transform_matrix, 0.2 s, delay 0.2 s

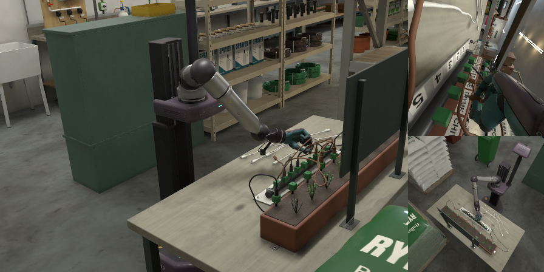R 644 90 94, 90 12 -41, -10 99 7, 0, tips 17 36 106, 19 57 108, 7 45 63, -10 43 56, -22 42 51. Base. Camera 1397 -1398 845, -62 68 -38, 75 66 -6
matrix: -0.419 -0.098 0.903 0.644 0.024 0.993 0.119 0.090 -0.908 0.072 -0.413 0.094; gripper: 0.000; thumb: 0.017 0.036 0.106; index: 0.019 0.057 0.108; middle: 0.007 0.045 0.063; ring: -0.010 0.043 0.056; little: -0.022 0.042 0.051
base: 0.000 0.000 0.000

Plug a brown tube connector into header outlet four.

matrix: -0.397 -0.082 0.914 0.646 0.009 0.996 0.093 0.089 -0.918 0.045 -0.395 0.087; thumb: 0.020 0.053 0.095; index: 0.022 0.040 0.097; ring: -0.010 0.042 0.056; little: -0.021 0.041 0.051
